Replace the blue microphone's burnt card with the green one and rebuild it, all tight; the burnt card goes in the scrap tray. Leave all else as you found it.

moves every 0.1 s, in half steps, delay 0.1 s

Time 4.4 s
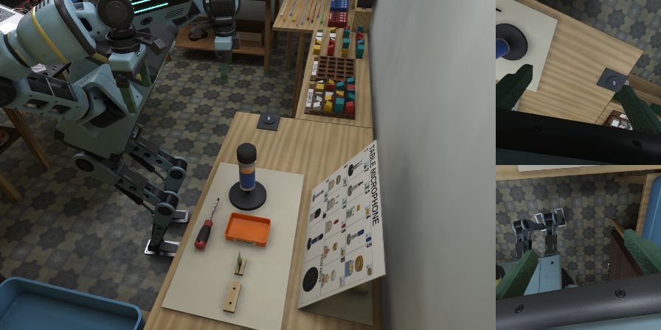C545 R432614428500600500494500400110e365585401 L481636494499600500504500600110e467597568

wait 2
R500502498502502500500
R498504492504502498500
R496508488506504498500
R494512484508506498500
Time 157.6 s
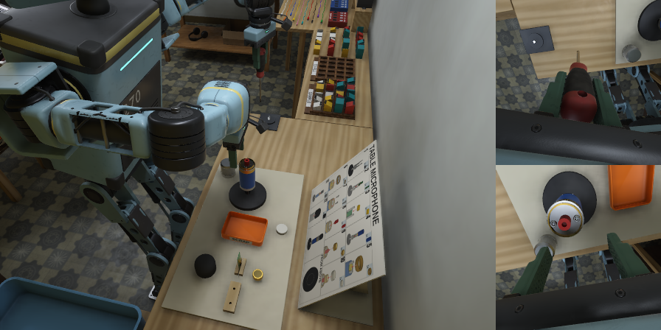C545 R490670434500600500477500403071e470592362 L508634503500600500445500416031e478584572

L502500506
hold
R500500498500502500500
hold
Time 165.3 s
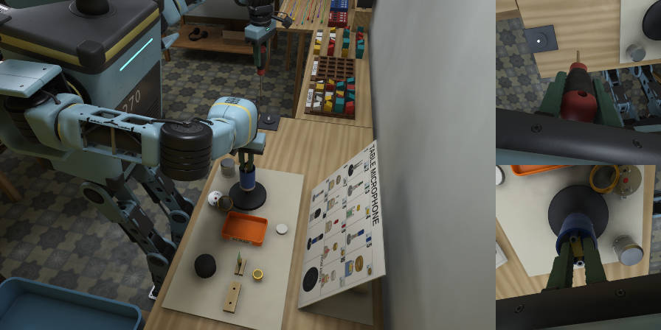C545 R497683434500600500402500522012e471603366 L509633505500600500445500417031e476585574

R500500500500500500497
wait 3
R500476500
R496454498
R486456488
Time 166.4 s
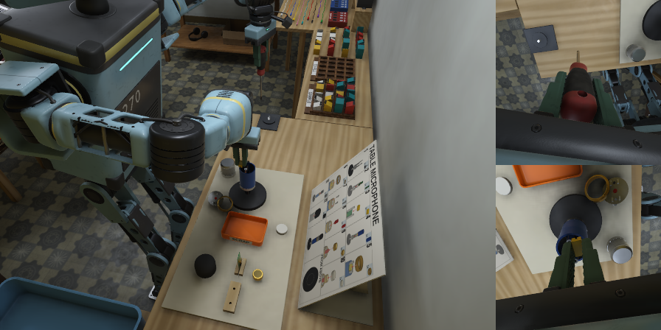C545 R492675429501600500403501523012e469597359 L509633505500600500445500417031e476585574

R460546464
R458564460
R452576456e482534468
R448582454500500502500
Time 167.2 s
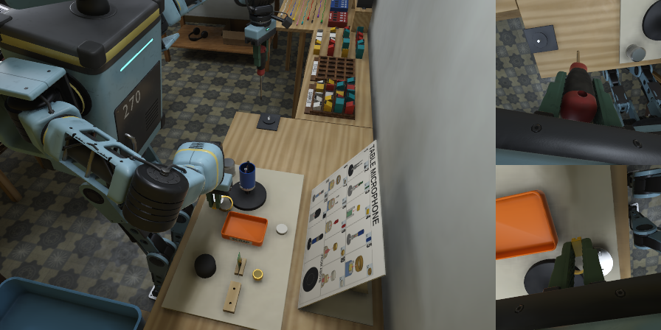C545 R472703410500600500403500523012e459612343 L509633505500600500445500417031e476585575

R484554486e494528502
R494534496e500516508
R500518500
R500508500
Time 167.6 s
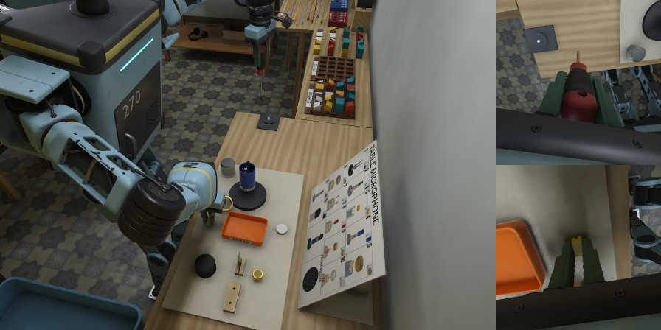C545 R467715406500600500403500523012e457619342 L509633505500600500445500417031e476585574

hold
hold
R500500500
hold
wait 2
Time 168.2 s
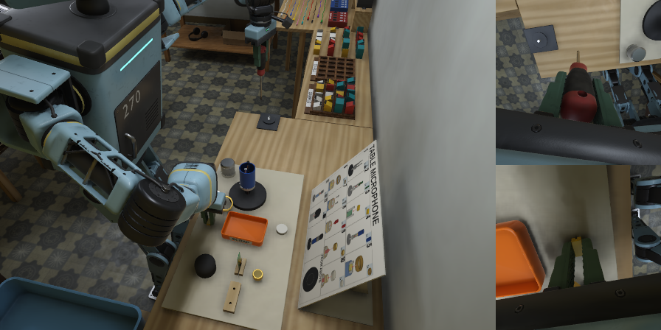C545 R468716406500600500403500523012e457619342 L509633505500600500445500417031e476585574

R500500500500500500514
hold
hold
hold
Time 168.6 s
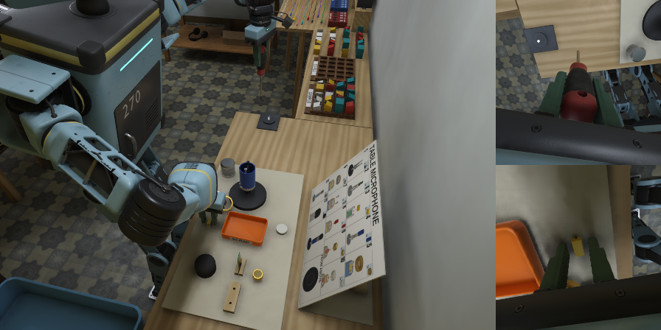C545 R468716406500600500403500523026e457619342 L509633505500600500445500417031e476585574

R500492500
R502470502
R510446510500500500505
R524428524
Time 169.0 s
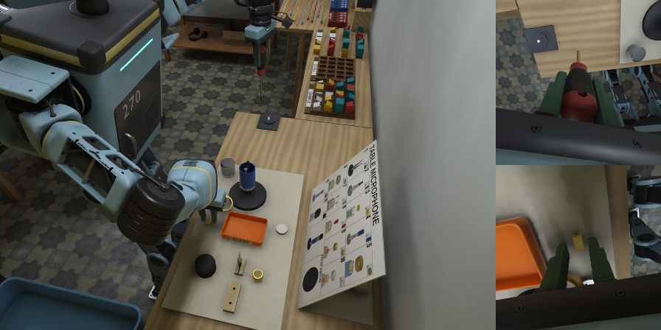C545 R468710407500600501403500523030e457616342 L509633505500600500445500417031e476585574

R534420538
R542418546e530448532
R546418548
R546418548
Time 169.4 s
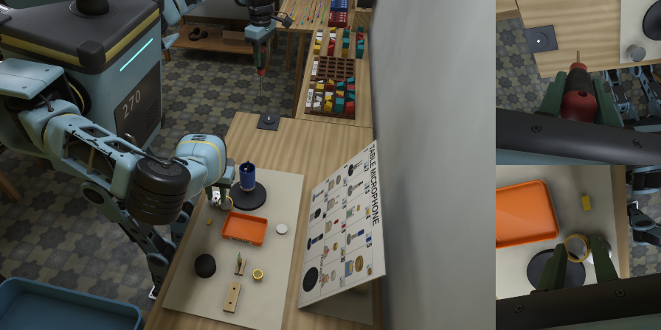C545 R476694415500600500403500523031e462608346 L509633505500600500445500417031e476585574

R546424550500502500500
R550436556
R556454562
R564476568
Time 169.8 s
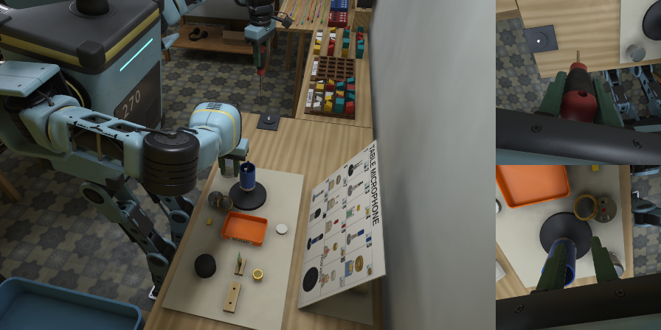C545 R486679427500600500403500524031e467599355 L509633505500600500445500417031e476585574

R562492566
R548498552
R530500532
R514500514500500498500
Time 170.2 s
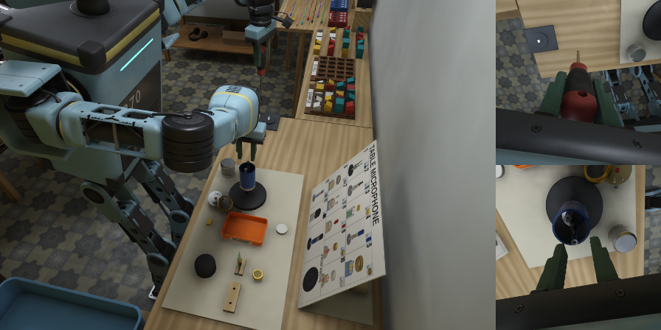C545 R498676439499600500403499524031e472600369 L509633505500600500445500417031e476585574

hold
hold
hold
R496510482500498500496
R490522464e492500472
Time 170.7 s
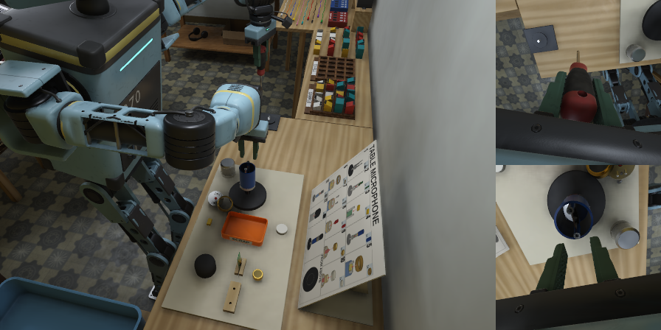C545 R499676440500600500403500524031e473600371 L509633505500600500445500417031e476585574

R490532466500500500496
R496536482
R498534494500500500496
R500526498
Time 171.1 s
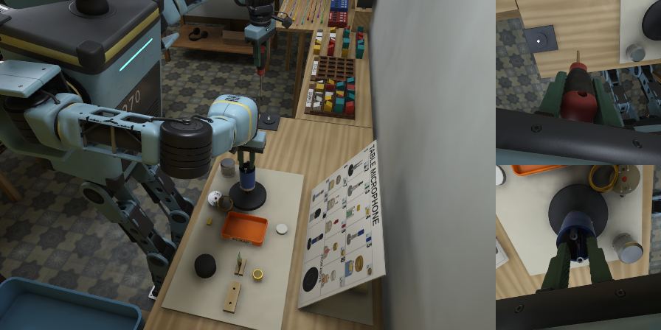C545 R497683434500600500403500523023e472602367 L509633504500600500445500417031e476585574

R504528496498500500496
hold
R506526496498500498496
hold
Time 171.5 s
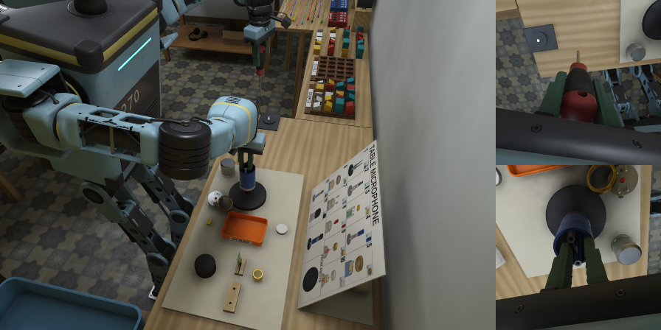C545 R496683435498600501403498523016e472603367 L508634505500600500445500417031e476585574

R508526496498500494496
hold
hold
hold
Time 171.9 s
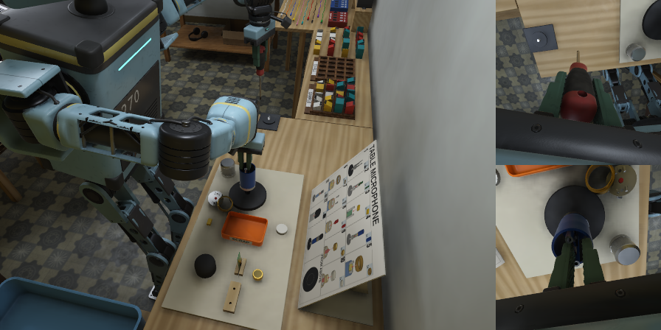C545 R496683435498600501403498523012e472603367 L508633505500600500445500417031e476585574

R510526496498500496497
hold
hold
hold
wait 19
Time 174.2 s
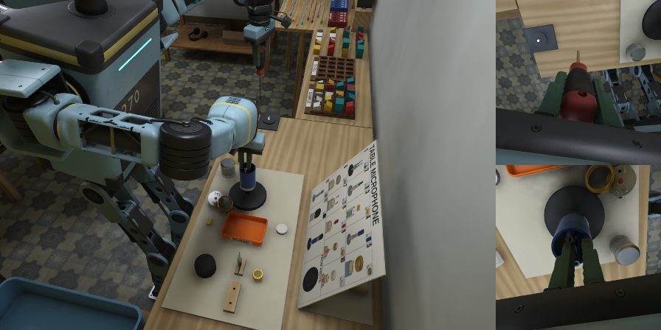C545 R496683435498600501403498522011e472603367 L508633505500600500445500417031e476585574

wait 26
R510518496498500494503
R510510496
R510502496
R506494496
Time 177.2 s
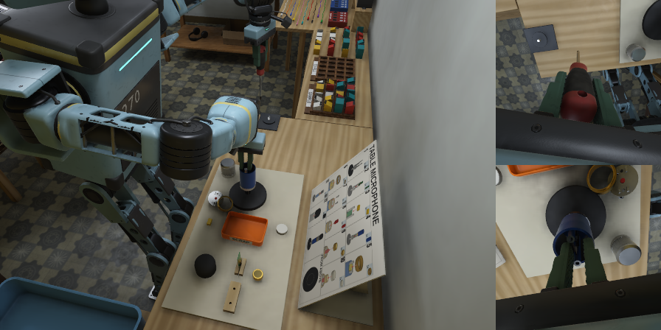C545 R497683435499600500402499522015e472603367 L509633505500600500445500417031e476585575

R506488496
R502486500
hold
hold
